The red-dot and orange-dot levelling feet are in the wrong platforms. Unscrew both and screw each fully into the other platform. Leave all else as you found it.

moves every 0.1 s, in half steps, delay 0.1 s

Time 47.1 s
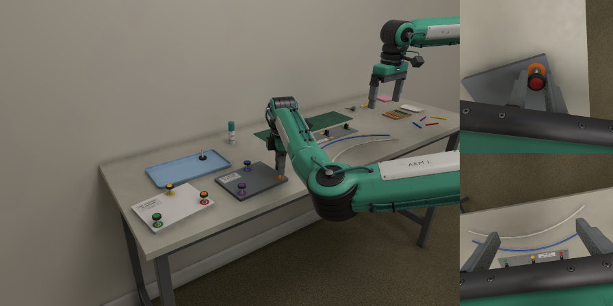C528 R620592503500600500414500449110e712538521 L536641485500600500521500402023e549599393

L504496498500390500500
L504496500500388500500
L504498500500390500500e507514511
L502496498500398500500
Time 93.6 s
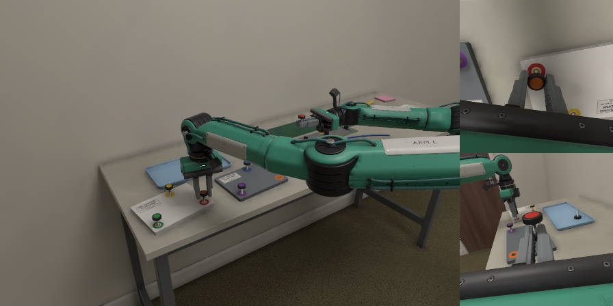C528 R554612516407500464464500593005e695609507 L474641453500600500414500449023e545582391

L506496499500390498500
L504496498500388498500e504496515
L504496498500388500500
L504496498500388500500
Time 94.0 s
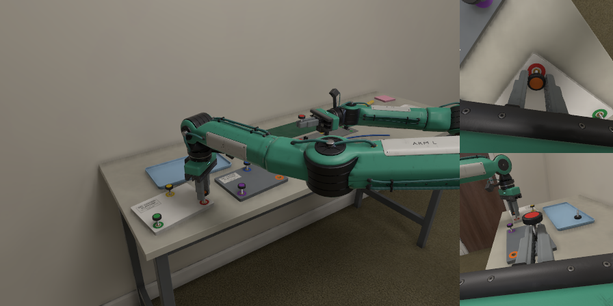C528 R554612516407500464464500593005e695609507 L474641453500600500469500405023e545582391

L504496498500388500500
L504496498500388500500
L504496498500388500500
L504496498500390500500
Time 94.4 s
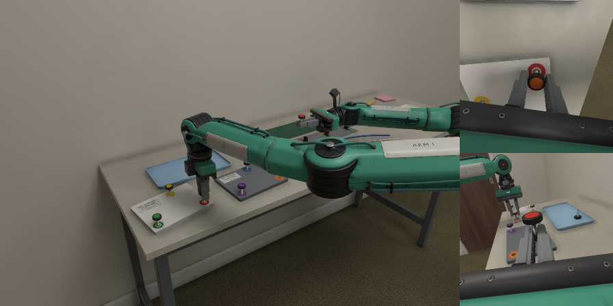C528 R554612516407500464464500593005e695609507 L474641453500600500559500419023e545584391

L506496499500390500500e500500514
L506496499500388498500
L504496498500388498500
L504496498500388500500
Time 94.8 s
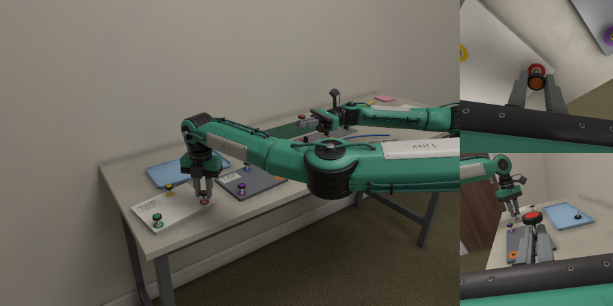C528 R554612516407500464464500593005e695609507 L475641453500600500599500489023e546584391

L504496498500388500500e500498514
L504496498500396498500
L504496498500436500500
L504496498500476500500
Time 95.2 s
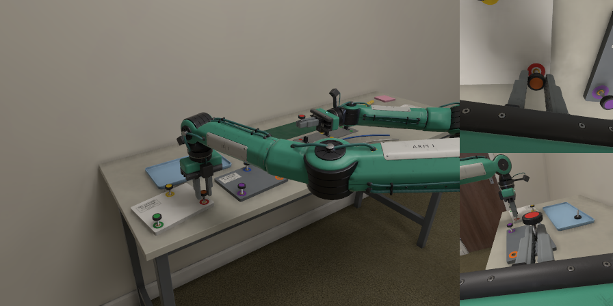C528 R554612516407500464464500593005e695609507 L475641453500600500583500555023e546584391

hold
hold
L504496498500504500510
L504496498500516500500
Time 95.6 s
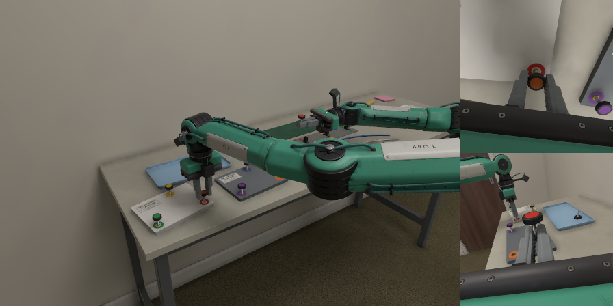C528 R554612516407500464464500593005e695609507 L475641453500600500583500556023e546584391

L504496498500552500500
L504496498500590500500
L504496498500608500500
L504496498500612500500e505494513
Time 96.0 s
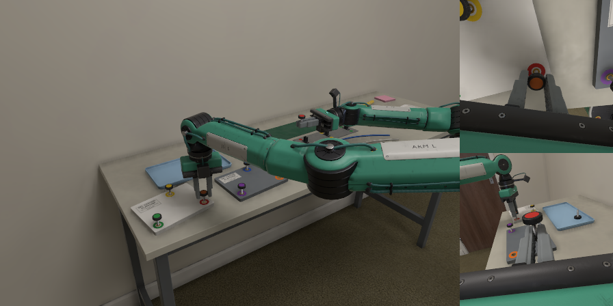C528 R554612516407500464464500593005e695609507 L474641453500600500599500513027e546584392

L504498500502612500500
L504496498502610500500
L506498499500612500500
L504498498500612502500
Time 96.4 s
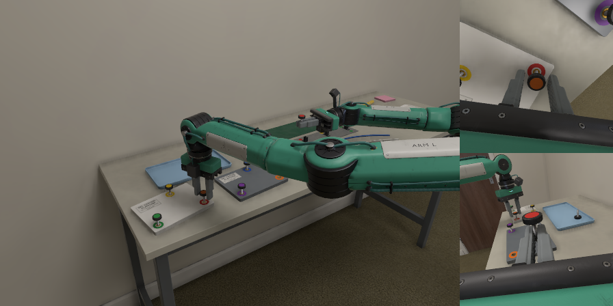C528 R554612516407500464464500593005e695609507 L475641453500600500569500427033e546584392

L504496498502612502500e499492508
L504496498502612500500
L504496496500610500500
L504498498500610500500
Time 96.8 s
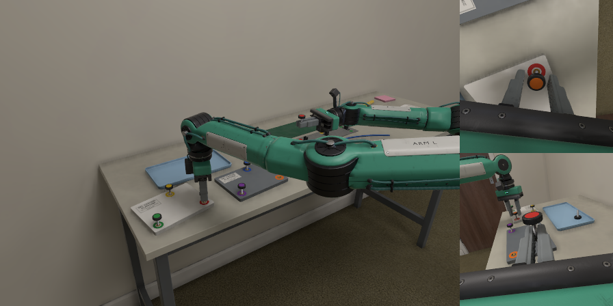C528 R554612516407500464464500593005e695609507 L475641453500600500502500400033e545582391

L504496498500612502500
L504496498500612502500
L504496498500610500500
L504496498500612500500e502492514
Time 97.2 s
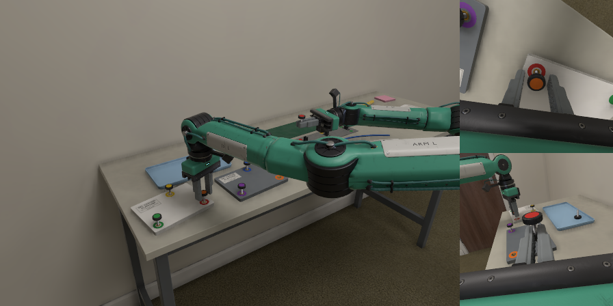C528 R554612516407500464464500593005e695609507 L475641453500600500421500438033e546583392

L504496500500612500500
L502496498502612502500
L504496498502612502500
L504496496500610500500
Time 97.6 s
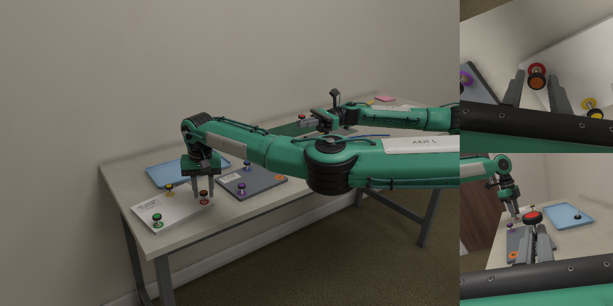C528 R554612516407500464464500593005e695609507 L474641453500600500400500507033e545582391

L504496498500610500500
L504498500500610502500e503494512
L504498498500612502500
L504496498502612500500
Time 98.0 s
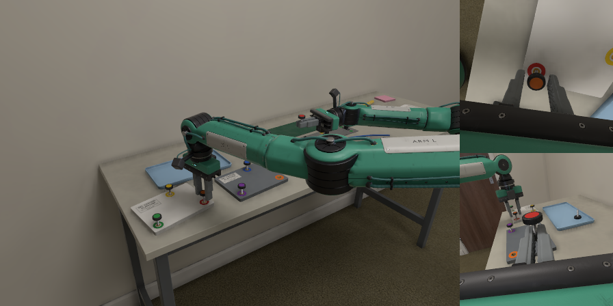C528 R554612516407500464464500593005e695609507 L475641454500600499438500579033e545581391

L504496498502612500500
L504496498500612502500
L504496498500612502500
L504496498500604500495
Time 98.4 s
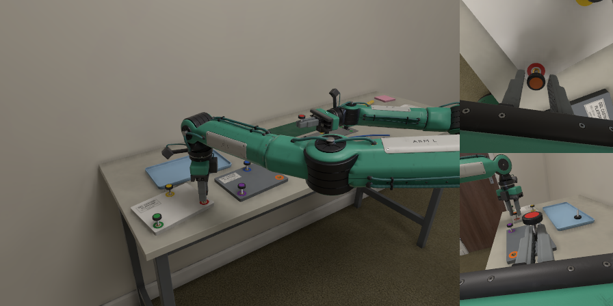C528 R554612516407500464464500593005e695609507 L475641454500600500517500599033e545581391

L502498498500562500500
L504498498502510500495
L504496498500452500500e503494510
L504496498500410500495
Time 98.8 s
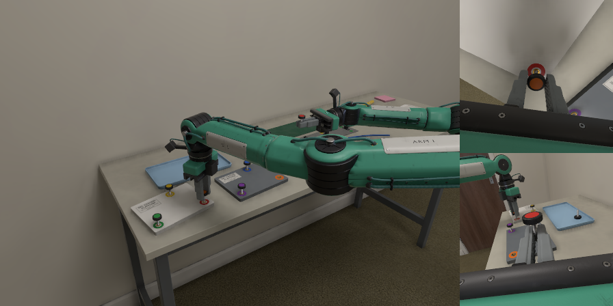C528 R554612516407500464464500593005e695609507 L475641453500600500546500589025e545582391

L504494498500392500500
L504494498500388500500
L504494498500388500500
L504494498500388500495
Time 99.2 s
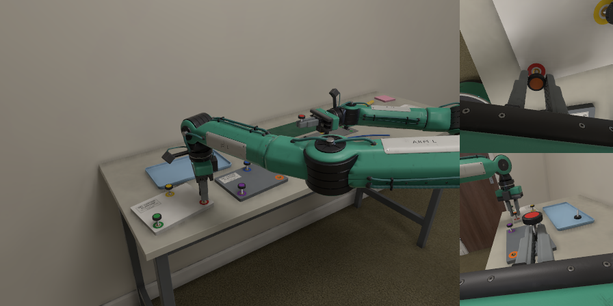C528 R554612516407500464464500593005e695609507 L474641454500600500468500595024e545581391

L504494496498388500500e504496515
L504496498498388500500
L504494498500390500500
L504496498500388500500
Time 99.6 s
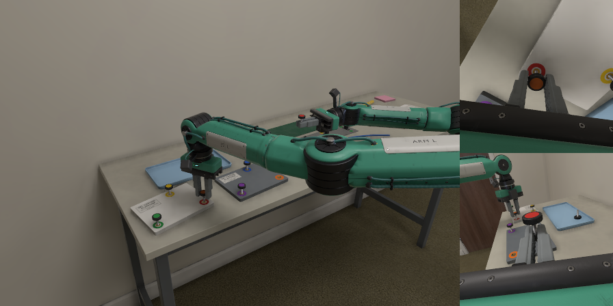C528 R554612516407500464464500593005e695609507 L474641454500600500408500540023e545581391

L504496496500388498500
L506494499500388498500
L506494499500390498500e502496516
L506494499500388498500
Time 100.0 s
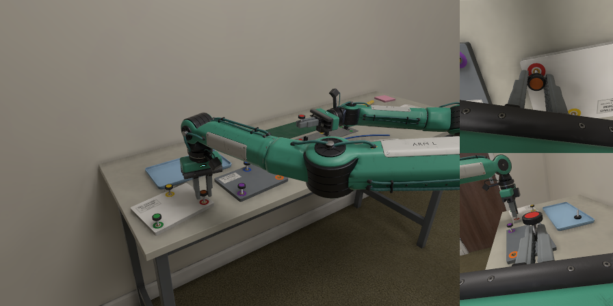C528 R554612516407500464464500593005e695609507 L474641453500600500409500459023e545583391

L504494498500388500500
L504496498500388500500
L504494498500388498500
L504494498500388498500
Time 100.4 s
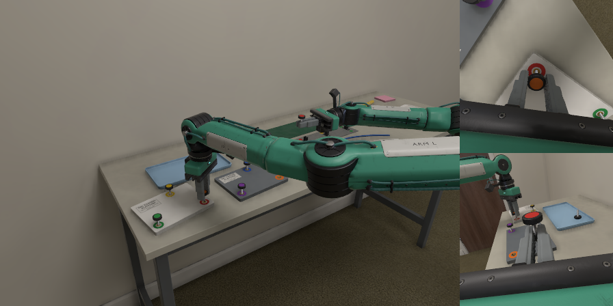C528 R554612516407500464464500593005e695609507 L474641453500600500469500405023e545583391

L504496498500388500500e500494514
L504496498500390500500
L504494498500390500500
L504496498500388500500
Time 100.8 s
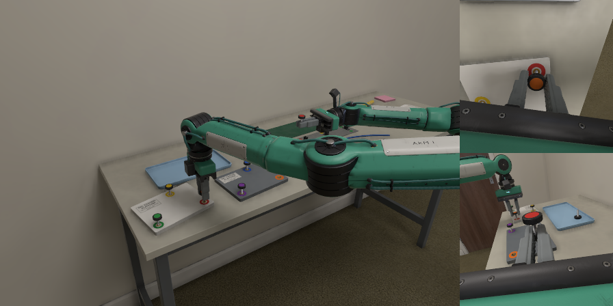C528 R554612516407500464464500593005e695609507 L474641453500600500550500413023e545582391

L504494498500388500500
L504494498500388500500
L504496498500388500500
L506496499500388500500
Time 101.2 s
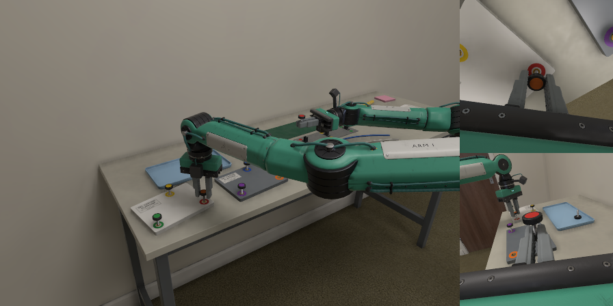C528 R554612516407500464464500593005e695609507 L474641454500600500599500490023e546584391

L504494496500390498500e502496514
L504494498500396498500
L504494498500434500500
hold
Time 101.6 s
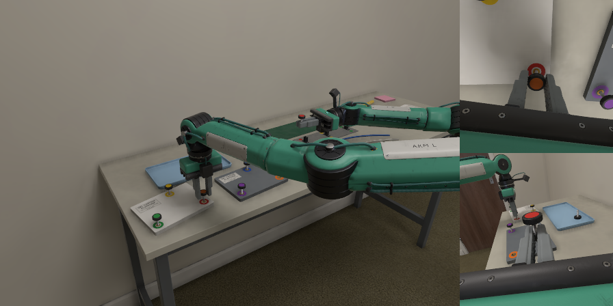C528 R554612516407500464464500593005e695609507 L474641453500600500585500553023e546584392

L504496498500496500500
hold
hold
L504494498500504500510
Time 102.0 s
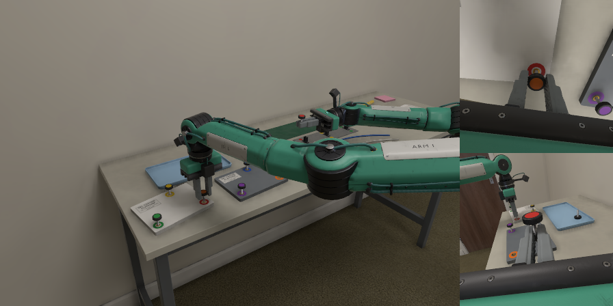C528 R554612516407500464464500593005e695609507 L474641453500600500582500557023e546584391

L504494500500516500500
L504496500500552500500
L504498498500590500500
L504498498500608500500
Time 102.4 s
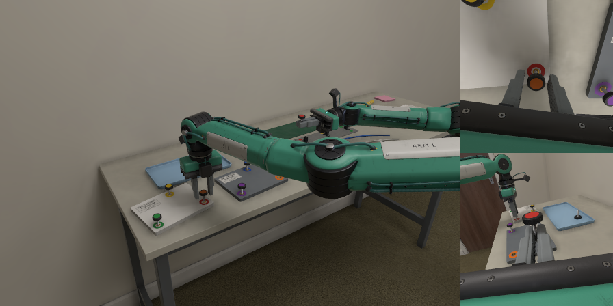C528 R554612516407500464464500593005e695609507 L474641454500600500597500523033e546584392

L504496498500612500500
L506496499502612500500e499492510
L504496498502612500500
L502496496500610502500
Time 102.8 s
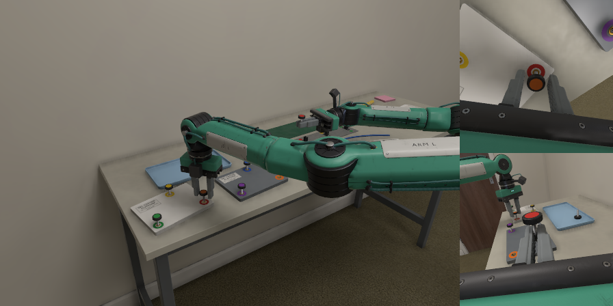C528 R554612516407500464464500593005e695609507 L474641453500600500582500443033e546583392

L504496498500612500500
L504496498500612500500
L504496498502612500500
L504498498500610502500e501494512
